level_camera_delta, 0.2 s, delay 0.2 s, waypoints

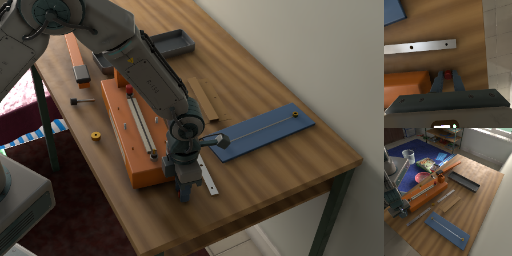R 13 893 757, 1 100 0, 33 0 -95, 22. Base. Camera 909, 3 68 74, 100 -4 0

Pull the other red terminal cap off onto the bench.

R500493500500500500509 B500500500
